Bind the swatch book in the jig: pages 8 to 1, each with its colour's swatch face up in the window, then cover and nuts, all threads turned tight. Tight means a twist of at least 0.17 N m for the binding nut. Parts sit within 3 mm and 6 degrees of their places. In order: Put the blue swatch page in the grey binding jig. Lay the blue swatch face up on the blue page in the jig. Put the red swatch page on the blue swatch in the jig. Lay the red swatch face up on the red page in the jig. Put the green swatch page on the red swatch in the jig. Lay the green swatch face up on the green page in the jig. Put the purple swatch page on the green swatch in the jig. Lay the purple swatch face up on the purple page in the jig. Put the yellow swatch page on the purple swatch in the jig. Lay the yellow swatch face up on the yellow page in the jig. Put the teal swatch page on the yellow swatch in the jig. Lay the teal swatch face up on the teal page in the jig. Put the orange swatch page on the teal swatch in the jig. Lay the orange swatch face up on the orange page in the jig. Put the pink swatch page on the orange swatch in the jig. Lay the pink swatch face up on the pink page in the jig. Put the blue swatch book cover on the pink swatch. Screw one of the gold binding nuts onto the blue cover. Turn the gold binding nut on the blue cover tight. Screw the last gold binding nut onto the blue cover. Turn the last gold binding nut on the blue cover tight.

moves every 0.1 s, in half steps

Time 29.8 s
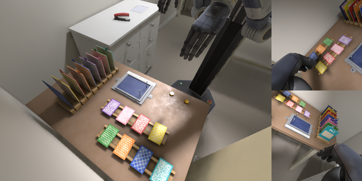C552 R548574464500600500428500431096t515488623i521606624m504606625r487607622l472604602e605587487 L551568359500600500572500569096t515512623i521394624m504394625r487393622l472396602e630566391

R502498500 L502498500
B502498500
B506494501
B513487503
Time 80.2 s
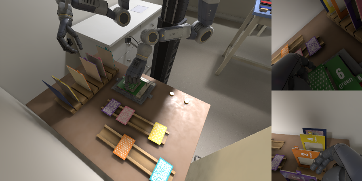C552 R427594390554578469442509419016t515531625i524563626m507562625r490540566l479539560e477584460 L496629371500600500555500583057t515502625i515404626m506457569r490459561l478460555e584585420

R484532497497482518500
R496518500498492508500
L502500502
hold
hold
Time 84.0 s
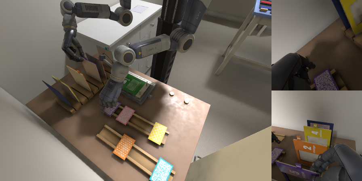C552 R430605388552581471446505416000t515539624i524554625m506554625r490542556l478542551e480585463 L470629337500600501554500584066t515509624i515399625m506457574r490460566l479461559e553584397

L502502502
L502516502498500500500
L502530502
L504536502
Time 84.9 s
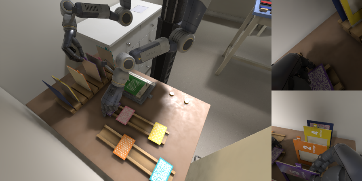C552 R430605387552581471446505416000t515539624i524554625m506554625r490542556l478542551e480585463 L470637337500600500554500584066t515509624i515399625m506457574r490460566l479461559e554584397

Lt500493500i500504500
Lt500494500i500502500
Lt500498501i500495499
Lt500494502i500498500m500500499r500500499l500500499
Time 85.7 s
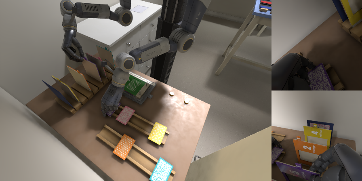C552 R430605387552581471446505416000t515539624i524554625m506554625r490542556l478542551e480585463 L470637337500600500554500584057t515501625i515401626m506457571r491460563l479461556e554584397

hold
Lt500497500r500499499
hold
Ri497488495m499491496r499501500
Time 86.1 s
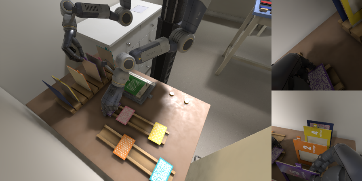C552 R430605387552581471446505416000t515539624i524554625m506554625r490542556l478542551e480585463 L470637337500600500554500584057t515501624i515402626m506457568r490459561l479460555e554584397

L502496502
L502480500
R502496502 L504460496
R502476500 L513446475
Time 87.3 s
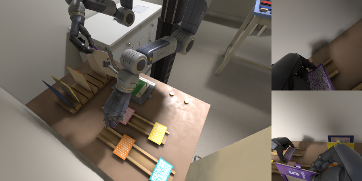C552 R453583376565566462441513420000t515540624i524554625m506554625r489543556l478542551e484585463 L479619316500600500554500584057t515501624i515402626m506457568r490459561l479460555e551581390

R558504535513540445500
R545512545517542443500
R543514548517542443500
R545514547517542443500
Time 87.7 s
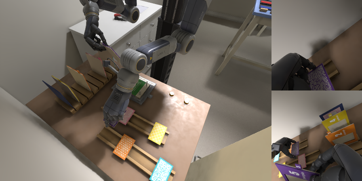C552 R465584384574541446432548444000t515540624i524554625m506554625r489543556l478542551e491587480 L479619316500600500554500584057t515501624i515402626m506457568r490459561l479460555e551581390

R547512547517542443500
R545512547519542443500
R547512547519542443500
R547518547517542443500
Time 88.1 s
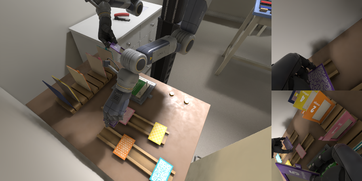C552 R475586393566519427447581474000t515540624i524554625m506554625r489543556l478542551e497583499 L479619316500600500554500584057t515501624i515402626m506457568r490459561l479460555e551581390

R543526544517542445500
R532548532515538451500
R519574519513530457500
R504588508510522467500
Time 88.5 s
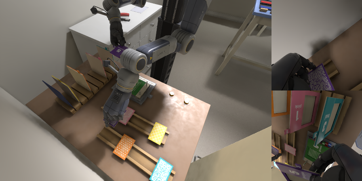C552 R481596400548507412477597495000t515540624i524554625m506555625r489543556l478542551e504576513 L479619316500600500554500584057t515501624i515402626m506457568r490459561l479460555e551581389

R494590498507516478500
R492590494505514482500
R492586494505512486500
R494568498505510488500e491508489
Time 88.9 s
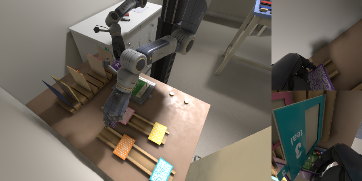C552 R479616399538504408492600501000t515540624i524554625m506555625r489543556l478542551e505577511 L479619316500600500554500584057t515501624i515402626m506457568r490459561l479460555e551581389

R496546498504506492500
R500524500
hold
R500500502500502500500
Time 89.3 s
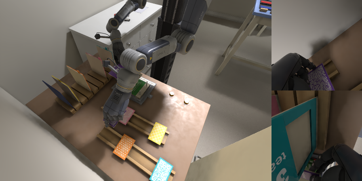C552 R478623398536504407496600503000t515540624i524554625m506555625r489543556l478542551e504578510 L479619316500600500554500584057t515501624i515402626m506457568r490459561l479460555e551581390

R500498502
hold
R504498498
R515492487502498500500
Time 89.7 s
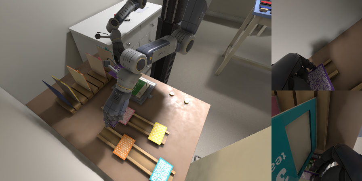C552 R478622398535504406496600503000t515540624i524554625m506555625r489543556l478542551e504578510 L479619316500600500554500584057t515501624i515402626m506457568r490459561l479460555e551581390

R527488476504498498500
R532486470504500498500
R534490470504500500500
R535496476
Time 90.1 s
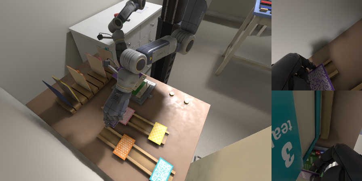C552 R485620392536507407497600506000t515540624i524554625m506555625r489543556l478542551e502579508 L479619316500600500554500584057t515501624i515402626m506457568r490459561l479460555e551581390

R531500482
R519500491
hold
hold
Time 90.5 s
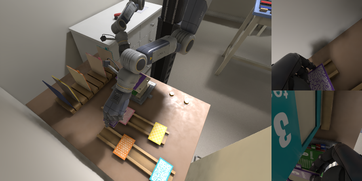C552 R489620389536507407497600507000t515539624i524554625m506555625r489543556l478542551e501580507 L479619316500600500554500584057t515501624i515402626m506457568r490459561l479460555e551581390

hold
R500502502500498498500
R500504502
R500506502
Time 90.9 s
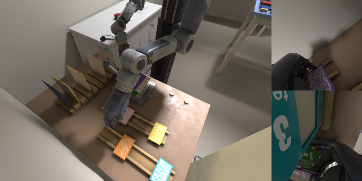C552 R489621389536507407498600507000t515539624i524554625m506555625r489543556l478542551e501580507 L479619316500600500554500584057t515501624i515402626m506457568r490459561l479460555e551581390

R500508502
R500508502
R502508502
R502510500502500502500
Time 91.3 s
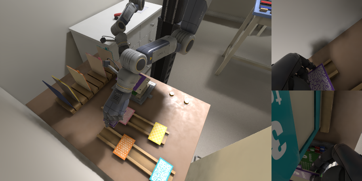C552 R489623389537507407498600507000t515539624i524554625m506555625r489543556l478542551e501580507 L479619316500600500554500584057t515501624i515402626m506457568r490459561l479460555e551581390

R502510500504500506500
R502508500506500506500
R502508500506500506500
R502508502506500506500
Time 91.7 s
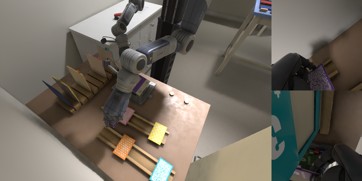C552 R489625389536513408494599511000t515540624i524554625m506554625r489543556l478542551e500581505 L479619316500600500554500584057t515501624i515402626m506457568r490459561l479460555e551581390

R502508502506500506500
hold
hold
hold
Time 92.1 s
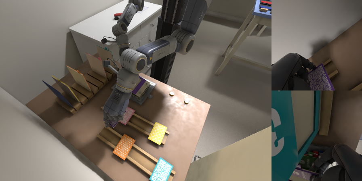C552 R489627389536516408491599514000t515539624i524554625m506555625r489543556l478542551e500581505 L479619316500600500554500584057t515501624i515402626m506457568r490459561l479460555e551581390

R502498502506500504500t502516494i497491497m500493497
R502496502514500505500t501506498i499497499m500497499
R500494502518500507500t500499500i500501500m500501500
R500496502521500509500t500498500i501502500m499502500
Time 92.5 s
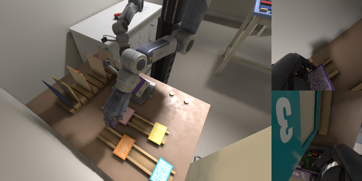C552 R489626389535525410488597523002t515538624i524555626m507555626r489543556l478542551e499582503 L479619316500600500554500584057t515501624i515402626m506457568r490459561l479460555e551581390

R498500508525502511500t500497500i500503500m500503500
R495502514527502510500t500496500i500504500m500504500
R487502525521502509500t500495500i500506500m500505500r500498503l501498504
R484498535512500505500t500496500r500499503l500499503
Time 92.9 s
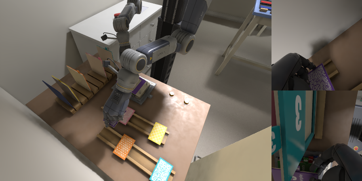C552 R487628392532544416481590539011t515534624i524559626m506560626r490543557l478541551e497583499 L479619316500600500554500584057t515501624i515402626m506457568r490459561l479460555e551581390

R482486539504496506500i500503500r500498506l501498506
R482468535496488508500i499501500r500499503l500499503 L502498506
R486438527493476516500r500500502 L507500522
R489408517490466527500r500500502l500500502 L515502545
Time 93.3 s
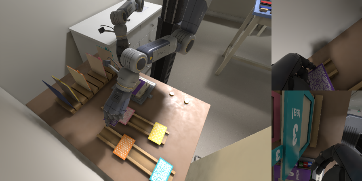C552 R483620399536546419471588537016t515532624i524562626m506562626r490541562l478539556e500581504 L479619318500600500554500584057t515501624i515402626m506457568r490459561l479460555e552582391

R491384515486456533500l501500502 L524504573
R485374511484452537500r500500502 L532504596
R466380496486450539500r500500502l501500502 L535504612
R439398478488448539500 L537504616
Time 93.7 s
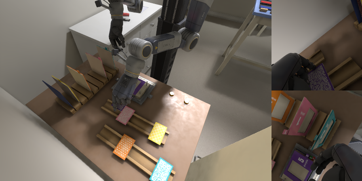C552 R479594401550550429439578512016t515532624i523562626m506562626r490541564l479539558e497583499 L486620338499600499554501584057t515501624i515402626m506457568r490459561l479460555e563586404

R411436453490456533500 L537506616500502498500
R394474434494466526500r500499501 L535508614
R388494429495470524500 L532514604500500500500
R388498431495472524500 L529522588
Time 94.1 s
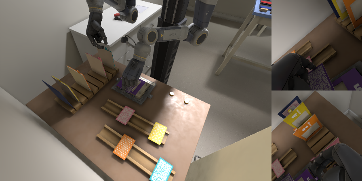C552 R457586389557558442423563488016t515532624i523562626m506562626r490540566l479539560e486587473 L493622362500600499554501584057t515501624i515402626m506457568r490459561l479460555e578586417

R388500433493470524500 L520528561
R388504431492466527500 L512530535
R385508427488460531500 L505520516
R387510427484454535500e436462436 L502508504
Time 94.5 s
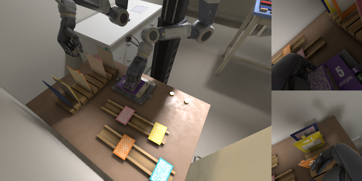C552 R432587374559566454420546462016t515532624i523562626m506562626r490540566l479539560e472581454 L496628371500600499554501584057t515501624i515402626m506457568r490459561l479460555e585585421

R392512428480448537500
R400514432476444537500
R415524447478448537500
R435534460484458533500
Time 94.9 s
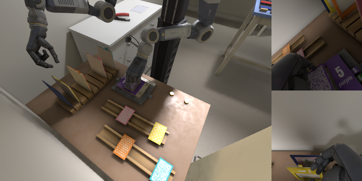C552 R410590360557576467435517426016t515532624i523562626m506562626r490540566l479539560e456570443 L496628371500600499554501584057t515501624i515402626m506457568r490459561l479460555e585585421

R463540476489470523500
R483538489493482514500
R498524496496492508500
R502508500
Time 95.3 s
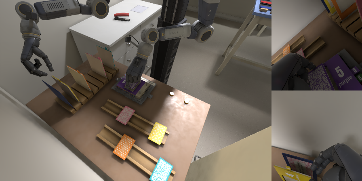C552 R404598356553580472446506416016t515532624i523562626m506562626r490540566l479539560e450565441 L496628371500600499554501584057t515501624i515402626m506457568r490459561l479460555e585585421

hold
hold
hold
hold
R512512497 L500504502
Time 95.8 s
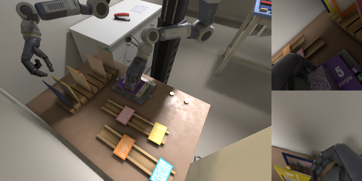C552 R404598356552581472446505416016t515532624i523562626m506562626r490540566l479539560e450565441 L496628371500600499554501584057t515501624i515402626m506457568r490459561l479460555e585585421

R522526493t500504500i500495500m500495500 L500510502
R525532488498502502500t500505500i500494500m500494500 L502512502
R521528491t500505500i500493500m500494500 L502510500500498500500i500501500
R514516497t500505500i500493499m500494499 L502506500t500499500
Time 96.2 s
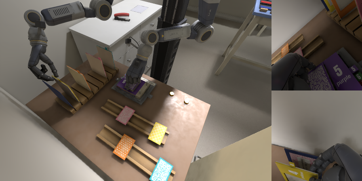C552 R408604354551581471445504416006t515536624i524557626m506556626r490540566l479539560e454568442 L496630371500600499554501584057t515501624i515402626m506457568r490459561l479460555e585585421

Rt500505500i500493499m500494499 Lt500501500i500499500
Rt501503499i500497499m500498499 Lt500501500i500497499
Rt501512495i499495498m500496497r500500498l500500498
Rt502520491i498492496m499493495r500500497
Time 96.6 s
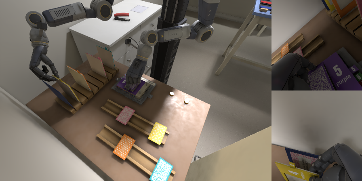C552 R408605354551581471445504416002t515537624i524553626m506554625r490540566l479539559e454568442 L496631371500600499554501584059t515503624i515403626m506457568r490459561l479460555e585585421

Rt502521491i497490496m499491495l501500497
Rm499490496r500500497
Rr500500497l501501497 Li500496499
hold
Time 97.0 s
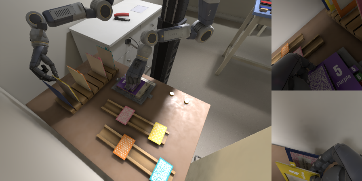C552 R408605354551581471445504416000t515539624i523553625m506553625r490540561l479540555e454568442 L496631371500600499554501584059t515503624i515402626m506457568r490459561l479460555e585585421

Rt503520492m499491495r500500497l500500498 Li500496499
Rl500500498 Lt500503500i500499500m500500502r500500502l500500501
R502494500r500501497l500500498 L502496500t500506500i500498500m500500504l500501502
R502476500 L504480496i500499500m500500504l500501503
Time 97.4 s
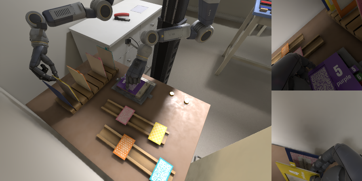C552 R409604354551581471445504416000t515539624i523553625m506553625r490540558l478540553e454568442 L496630371500600499554501584065t515508624i515399625m506457571r490459563l478460557e585585421

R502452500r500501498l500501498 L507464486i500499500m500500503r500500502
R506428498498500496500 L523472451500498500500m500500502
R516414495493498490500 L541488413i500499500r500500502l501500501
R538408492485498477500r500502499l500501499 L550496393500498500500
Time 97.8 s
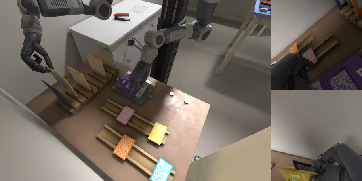C552 R411588353556577468446504416000t515539624i523553626m506553625r490541557l478541551e453567440 L502625357500600499553501585067t515509624i515398625m506457574r490459565l479461559e583585421

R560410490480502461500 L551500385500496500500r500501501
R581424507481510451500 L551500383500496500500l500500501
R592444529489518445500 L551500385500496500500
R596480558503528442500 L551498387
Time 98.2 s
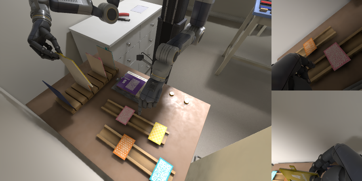C552 R429573355575548454441516421000t515539624i523553625m506553625r490543556l478542551e462573442 L513626331500600500550500587067t515509624i515398625m506457574r491460566l479461560e574587417

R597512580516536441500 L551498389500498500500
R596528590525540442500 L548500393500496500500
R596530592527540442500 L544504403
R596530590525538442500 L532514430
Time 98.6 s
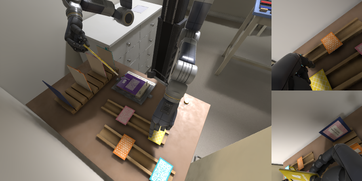C552 R450577374573525437436555447000t515539624i523553625m506554625r490543556l478542551e482585462 L523626308500600501549500587067t515509624i515397625m506457574r491460566l479461560e564586403

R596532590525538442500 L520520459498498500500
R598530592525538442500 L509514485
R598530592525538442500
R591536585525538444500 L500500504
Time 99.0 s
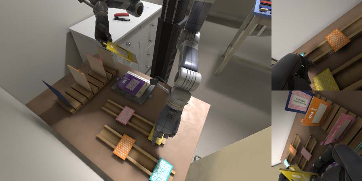C552 R471583393559510420455587478000t515539624i523553625m506554625r490543556l478542551e497584494 L524629305499600500548500588067t515509624i515397625m506457574r491460566l479461560e562586400

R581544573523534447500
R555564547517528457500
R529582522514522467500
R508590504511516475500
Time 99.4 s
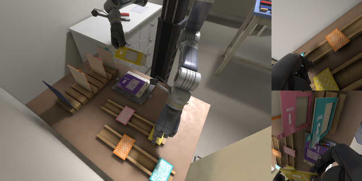C552 R480598401544505410481598496000t515538624i523553625m506554625r490543556l478542551e506575513 L524629305500600500548500588067t515509624i515397625m506457574r491460566l479461560e562586400

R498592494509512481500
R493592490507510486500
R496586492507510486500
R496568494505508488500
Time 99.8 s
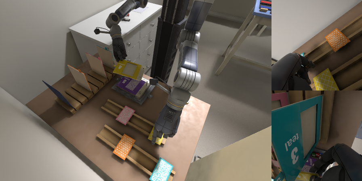C552 R479618398537505407493600503000t515538624i523553625m506554625r490543556l478542551e506577511 L524629305500600500548500588067t515509624i515397625m506457574r491460566l479461560e562586400

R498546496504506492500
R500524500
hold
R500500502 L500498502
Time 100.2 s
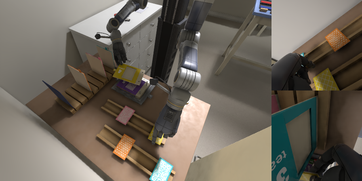C552 R478623398535505407495600504000t515538624i523553625m506554625r490543556l478542551e505578509 L524629305500600500548500588067t515509624i515397625m506457574r491460566l479461560e562586400

hold
R502498500502502500500 L500500502
R508496496500510500500t502520492m500492497 L500514502
R515494491500518500500 L500530502
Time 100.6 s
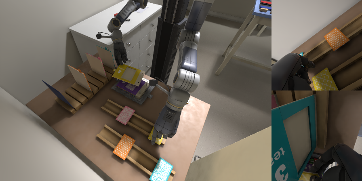C552 R479622397530506405496600505000t514539624i523553625m506554625r490543556l478542551e505578509 L524632305500600500548500588067t515509624i515397625m506457574r491460566l479461560e562586400

R521492489500524500500 L502534504
R523492487498526500500 L502530502t500495501i500505501
R525492484498524500500 L502518502500500498500i500506501
R529494482498520500500 Lt500495500i500506500
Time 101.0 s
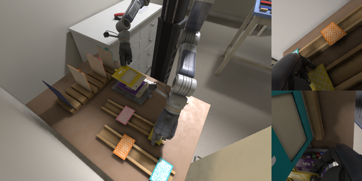C552 R484621393512505401496600505000t514539624i523553625m507554625r490543556l478542551e510575512 L524637305501600500548500588060t515504625i515403626m506457574r491460566l479461560e562586400

R531496480498512500500 Lt500497500i500504500
R531500482 Lt500497500i500504500
R517500491e498504496 Lt500498501i500503501l500500499
R506500500m499491496 Lt500497501i500503501m500500498r500499498l500500498
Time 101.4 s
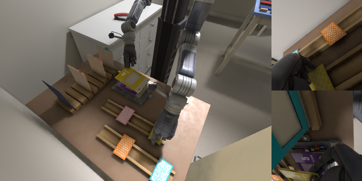C552 R489621389509505401496600505000t514539624i523553625m507554625r490543556l478542551e513575510 L524637305501600500548500588058t515504625i515405626m506457574r491460565l479461559e562586400

Lt500495501i500504501m500500497r500500497l500500497
Lm500500497
L500500502t500496500m500500497r499500497l500499498
Ll500499498
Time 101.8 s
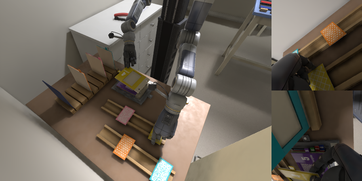C552 R489621390509505401497600505000t514539624i523553625m507554626r490543556l478542551e512575510 L524637305501600500548500588057t515503625i515405626m506457570r490460562l478460556e562586400

Lm500499498r500499498
R500502502
hold
hold
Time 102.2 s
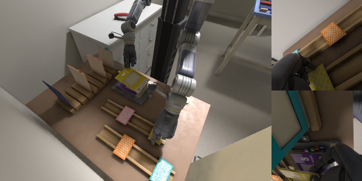C552 R489621390509505401497600505000t514539624i523553625m507554626r490543556l478542551e512575510 L524637305501600500548500588058t515503625i515405626m506456568r490459560l478460555e562586400

hold
R500498504502496498500
R500500504504492496500
R500502502
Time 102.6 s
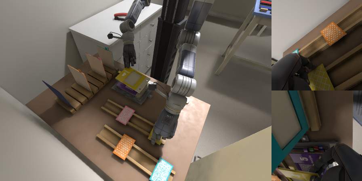C552 R489621390513506401498600506000t514539624i523553625m507554626r490543556l478542551e511576510 L524637305501600500548500588058t515503625i515405626m506456568r490459560l478460555e562586400

R500506502
R502508502
R502510502
R502510502502500504500
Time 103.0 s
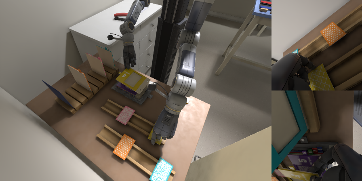C552 R489624390513507401498600507000t514539624i523553625m507554626r490543556l478542551e510576510 L524637305501600500548500588058t515503625i515405626m506456568r490459560l478460555e562586400

R500508500506500508500
R502508500509500510500
R502508500509500510500m499490495
hold
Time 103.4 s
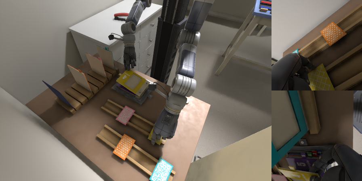C552 R489626389512514402491599513000t515539624i523553625m507554625r490543556l478542551e512576508 L524637305501600500548500588058t515503625i515405626m506456568r490459560l478460555e562586400

hold
R502500502500500500500
hold
hold
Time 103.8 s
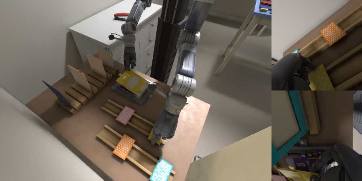C552 R489626389512514402491599513000t515539624i523553625m507554625r490543556l478542551e512576508 L524637305501600500548500588058t515503625i515405626m506456568r490459560l478460555e562586400

R502496502508500502500t502515494i499493497m499493496
R502492502514500503500t501505498i500498499m499497499
R500492502518502503500t500499500i500501500m500501500
R498496504520502503500t500498500i500502500m500502500 L500494502
